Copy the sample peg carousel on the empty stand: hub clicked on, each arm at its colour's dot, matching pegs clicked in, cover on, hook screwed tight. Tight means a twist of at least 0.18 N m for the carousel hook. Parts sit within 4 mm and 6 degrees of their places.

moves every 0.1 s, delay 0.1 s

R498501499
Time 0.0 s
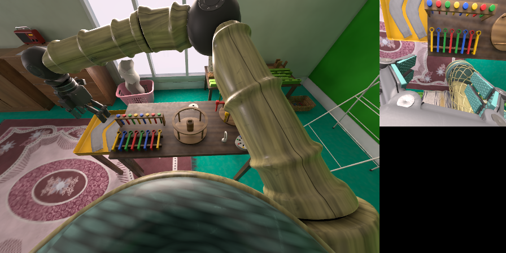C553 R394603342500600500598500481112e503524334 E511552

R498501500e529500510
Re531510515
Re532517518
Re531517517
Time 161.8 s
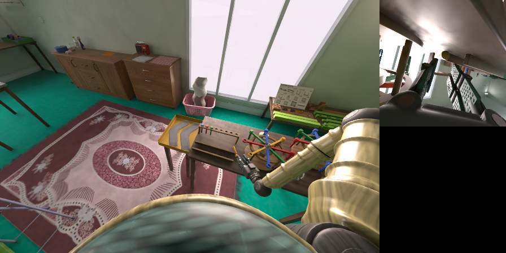C546 R591705365485531594401499484033e652581328 E492546

R498505507
R498503503
R499501502
hold
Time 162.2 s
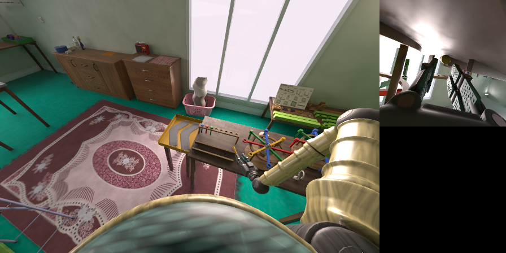C546 R590707369485531594401499484033e650582330 E492546

R500501501
hold
hold
R499503502
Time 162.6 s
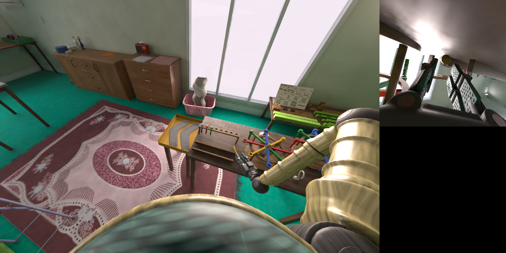C546 R590707369485531594401499484033e650582330 E492546

R498505506
R498506508
R498505509500501500500
R498504508
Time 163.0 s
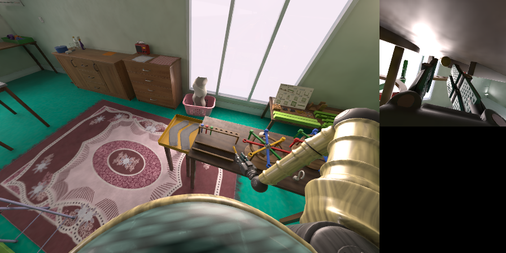C546 R590709371485531594401499484033e649583332 E492546

R498504507
R498503506
R499502506
R499502503
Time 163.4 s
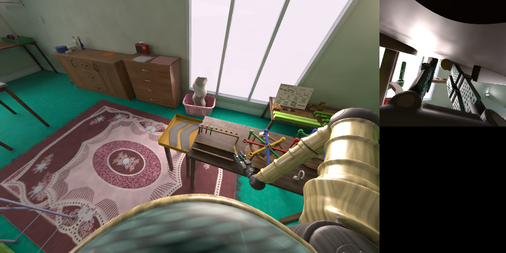C546 R590710375486531594401499485033e647584333 E492546

hold
hold
R500500500500500500467
hold
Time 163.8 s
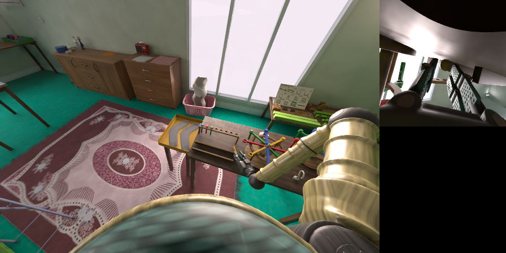C546 R589710376486531594401499485033e647584334 E492546

hold
hold
hold
R501497497
